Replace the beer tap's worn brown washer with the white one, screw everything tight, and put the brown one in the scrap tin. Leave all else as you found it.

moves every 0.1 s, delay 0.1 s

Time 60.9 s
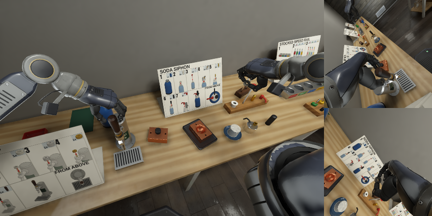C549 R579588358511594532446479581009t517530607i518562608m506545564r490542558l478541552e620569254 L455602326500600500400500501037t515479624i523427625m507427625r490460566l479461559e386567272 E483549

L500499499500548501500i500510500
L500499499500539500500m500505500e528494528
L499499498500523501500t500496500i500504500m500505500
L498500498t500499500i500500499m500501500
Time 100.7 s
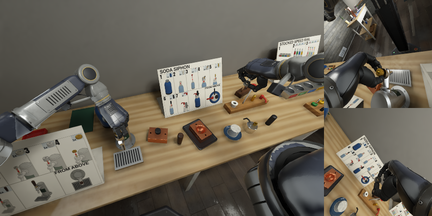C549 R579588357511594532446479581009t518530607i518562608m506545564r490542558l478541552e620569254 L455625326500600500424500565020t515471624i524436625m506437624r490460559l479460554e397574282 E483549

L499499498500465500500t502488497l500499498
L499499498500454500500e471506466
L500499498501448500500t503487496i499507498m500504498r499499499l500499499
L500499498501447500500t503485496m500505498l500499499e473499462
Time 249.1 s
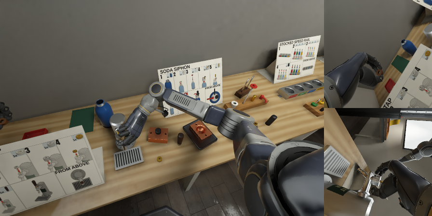C549 R457631327418557494508500400046t515516624i524577626m506577625r490540566l478539559e560600320 L379588313479594527489525404014t514469624i523439625m506439625r490457556l478458551e387607228 E483549

R501499500500491500500
hold
hold
hold
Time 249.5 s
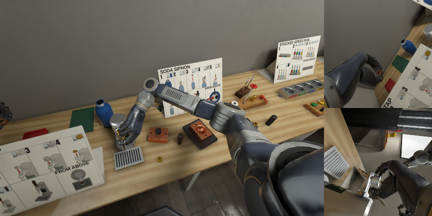C549 R457631327420557482522500402046t515516624i524577626m506577625r490540566l478539559e554597323 L379589313479594527489525404014t514469624i523439625m506439625r490457556l478458551e387607228 E483549

hold
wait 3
R501500498t500504500i500494500m500495500
Rt500511500i500487500m500488500
R502500499500501500500t500511500i499487500m500488500
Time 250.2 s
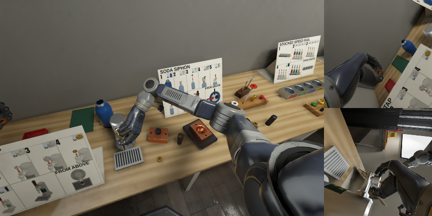C549 R457631327420558482522500402036t515521624i524571626m506572626r490540566l478539559e554597323 L379588313479594527489525404014t514469624i523439625m506439625r490457556l478458551e387607228 E483549

Rt500510501i499493500m500489500
Rt501507499i499494498m500495498
R501500500500501500500t503527490i498484494m499487493r500500498l501501498
R500500500t506544478i497476490m499478488r500500497
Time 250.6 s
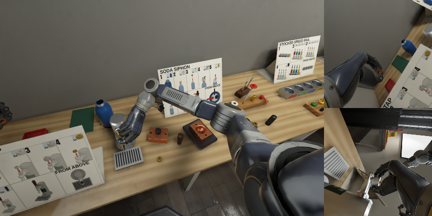C549 R457631327420558483521500402028t515525625i524567626m506568626r490540565l478539559e555598323 L379588313479594527489525404014t514469624i523439625m506439625r490457556l478458551e387607228 E483549

R501500500500501500500t507548474i496473489m499475487l501501497
Rt506548474i496471488m499474487r500500497
R501500500500501501500r500500497l501500498
R500499499500501501500l500500498
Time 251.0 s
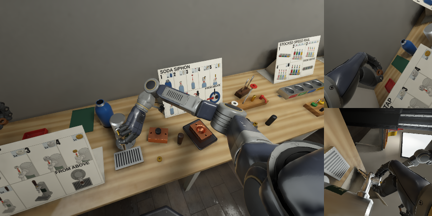C549 R458632327420558484520500402026t512526624i517567625m502567625r490540562l479540556e555598323 L379588313479594527489525404014t514469624i523439625m506439625r490457556l478458551e387607228 E483549

R498496499500503501500r500500497l500500498
R498496498499509501500
R498496497499516501500m507475488r500501497l500501498e522510490
R499496497499520501500e526511487
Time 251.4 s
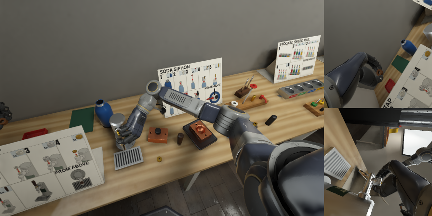C549 R458632326419558490513501401026t510525624i515566625m498566625r490540559l479540553e558599321 L379588313479594527489525404014t514469624i523439625m506439625r490457556l478458551e387607228 E483549

R498496497499521501500e525512484
R497496498500522502500t511550473i504474490r500501498l500501499e522512483
R496496499500522502500e521512483
R494497499499522501500t508547475i502475490r500501499l500501499e517510485
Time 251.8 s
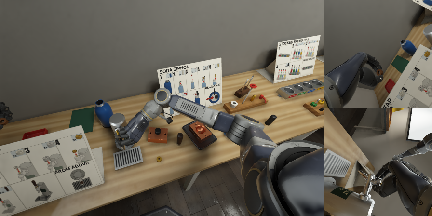C549 R458632325420558516481501402023t514526624i521561624m499566625r490542556l478542552e570605314 L378588314479594527489525404014t514469624i523439625m506439625r490457556l478458551e386607229 E483549

R493499500499522501500e515508486
R492498501500522502500
R490497503500521502500
R489497504500522502500t504539479i503480491m506478490r500501500
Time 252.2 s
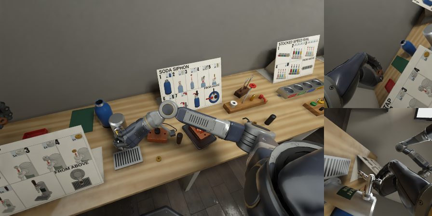C549 R458632324427559535457501410016t517532622i517559624m499565624r490542556l478542551e575607310 L378588314478594527489525404014t514469624i523439625m506439625r490457556l478458551e385607229 E483549

R489497506500522502500t503537481i503482492m506481491
R490498507500522502500t502533484i503486494m504484493
R491499507500521501500t500529488i501490497m501486495r500500501l501499501
R491500508500521501500t499524491i500494498m500489497
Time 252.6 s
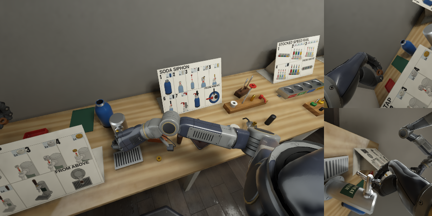C548 R457631324440558555433501426014t519530623i522555622m506563623r490543556l478542551e579608307 L378588314478594527489525404014t514469624i523439625m506439625r490457556l478458551e386607230 E483549

R492500509501520502500t498519494i500497500m500492498r500499502l501499502
R493500511501514501500t497512496i500501500m499494499
Rt497507498i500504502m499497500r500499502l500499502
Rt496501500i501507503m499499501r500500502
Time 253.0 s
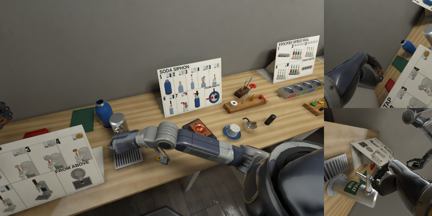C548 R457631323453558566419500442012t520531623i522553622m507563623r490542558l479541553e574620297 L378588314479594527489525404014t514469624i523439625m506439625r490457556l478458551e386607230 E483549

Rt496500500i501507503m499500501r500500503l500499502
Rl501500502
R499501502500500500500r500499502
Rl500500502
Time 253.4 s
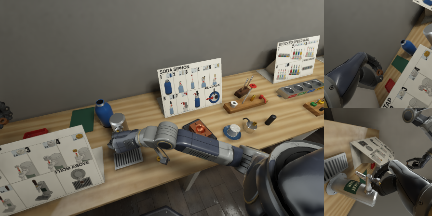C548 R457631323453558566418500442017t521531623i523560625m506565625r490541562l479540556e574620296 L378588314479594527489525404014t514469624i523439625m506439625r490457556l478458551e386607230 E483549

Rt495502500i500499500m500496499
R499500503r500500501
hold
R500500500500500500500i500499500
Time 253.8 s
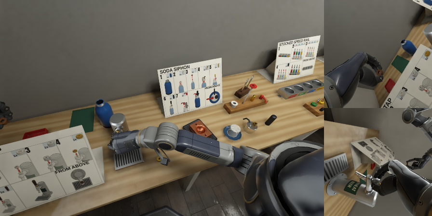C549 R457631323453559566418500442017t520530623i523559625m507565624r490541563l478540557e574620295 L378588314479594527489525404014t514469624i523439625m506439625r490457556l478458551e386607229 E483549

Rm500496500
R500500500t496503500
hold
R501500499t496505499i500499500m500496499
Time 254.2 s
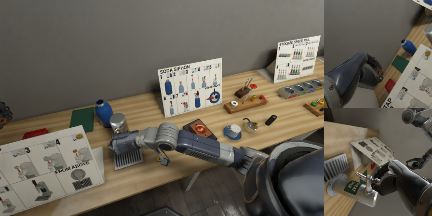C549 R457631322453559566418500442016t519530624i523558625m507564625r490541563l478540557e574620294 L379588314479594527489525404014t514469624i523439625m506439625r490457556l478458551e387607229 E483549

Ri500498500m499495499
R500499500
Rt497505499
R500499501t498505499i500499500
R499500506t499502500m500498500
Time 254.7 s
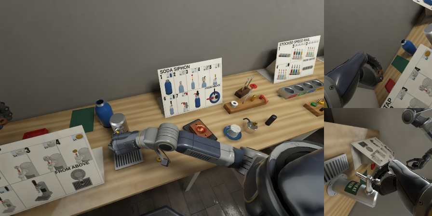C549 R458631322453559566418500442015t518530624i523556625m506563626r490541563l478540557e574620294 L379588314479594527489525404014t514469624i523439625m506439625r490457556l478458551e387607229 E483549

R497500511502500501500t500499500i500501500m500501500
R497501512t499498500i500503500m500502500
Rt498497500i500504500m500502500
Rt497495500i500505500m500503499
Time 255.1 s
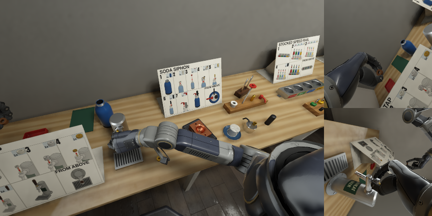C548 R457631324453558566419500442017t522531623i523559624m506567626r490541563l478540557e574620297 L378588314479594527489525404014t514469624i523439625m506439625r490457556l478458551e386607230 E483549

R498501509501500499500t495486501i501516501m500509499r500500501l500500501
Rt492480501i501522500m500513499r500500502
R499501505501500500500t493485501i500520500m500510500l500500501 Lt502490497i499507497m501504498
R501500499501495500500t497497500i499508500m500503500r500500502l500500501
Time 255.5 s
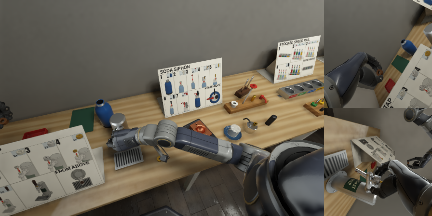C549 R457631325453558567419501442047t516515624i524577625m506578625r490541564l478540558e574619296 L379589314479594527489525404014t514469624i523439625m506439625r490457556l478458551e387607228 E483549

R503499498500489500500t500503500i499498500
R503499499500484500500m500498500
R503500501500482500500i500496500l501499501
R503501503499482500500
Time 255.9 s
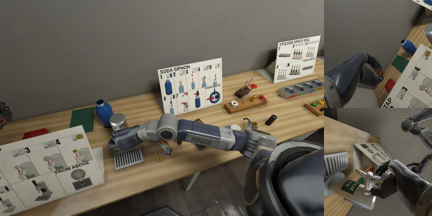C549 R457632325440558556433502426047t515516624i523578625m506578625r490541566l478539559e579605309 L379588313479594527489525404014t515469624i523440624m507440625r490457556l478458551e387607229 E483549

R502500504499482501500
R501498502499482501500
R502498500500481501500
R502499500500481501500
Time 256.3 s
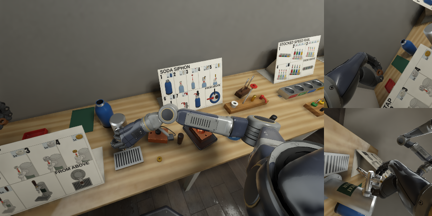C549 R457631326427558537455501411047t515516624i524577625m506578625r490541566l479539560e578602312 L379588313479594527489525404014t515469624i523440624m507440625r490457556l478458551e387607228 E483549

R501499501499482500500e485498509
R501499502499482500500
R501500503500482500500
R501500502500482500500
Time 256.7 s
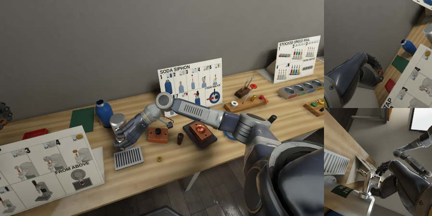C549 R457632326420558518478500402047t515516624i524577625m506578625r490541566l479539560e573602315 L379589313479594527489525404014t515469624i523440624m507440625r490457556l478458551e387607228 E483549

R501499502500482500500
R501499502500482500500e476488516
R501500502500482500500
R500499502500484500500
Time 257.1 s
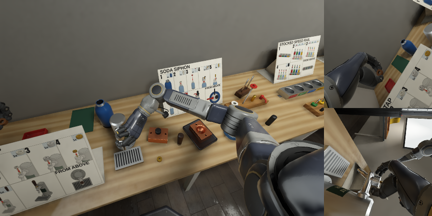C549 R457631326418557493509500400047t515516624i524577625m506578625r490541566l479539560e561597322 L379588313479594527489525404014t515469624i523440624m507440625r490457556l478458551e387607228 E483549

R500499501500487500500
R501499500500492500500
hold
hold
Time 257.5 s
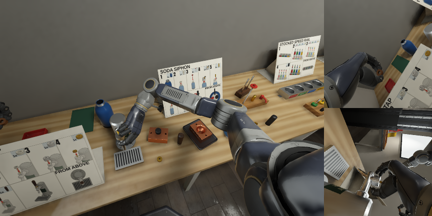C549 R457631326420557482522500402047t515516624i524577625m506578625r490541566l479539560e555595324 L379588313479594527489525404014t515469624i523440624m507440625r490457556l478458551e387607228 E483549

Rt500502500i500498500m500498500
R502501500t500510500i500490500m500489500
R501501500500501500500t500511500i500489500m500488500
R501500499t500511500i500489500m500488500
Rt500507500i500501500m500499500
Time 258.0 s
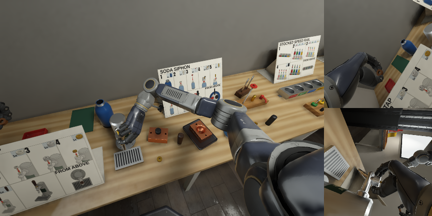C549 R457631326420557482521500402031t515524624i524569625m506569626r490541566l479539560e555595324 L379588313479594527489525404014t515469624i523440624m507440625r490457556l478458551e387607228 E483549

R501500500501501500500t501518495i499492498m499491496r500500499l500500499 Lt502489497i499506499m499503499
Rt504536485i497483494m499482491r500500497l500500497
R500500499500501500500t506547474i497474490m499474487l501500497
Rt506545475r499500497
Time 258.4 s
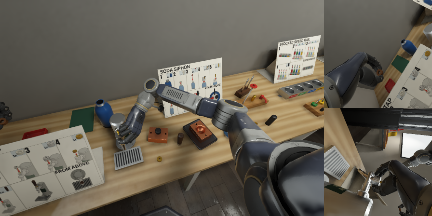C549 R457631327420558483521500402027t515527624i523568625m506569625r491541564l479539558e556595324 L379588313479594527489525404014t515469624i523439625m506440625r490457556l478458551e387607228 E483549

R501500499500501500500t506547475i496473490m498472487r499500497l501501497
hold
R501500499500502500500r500500497l500500498
R500498498500509501500t508547474m501473487r500501497l500500498e513503496
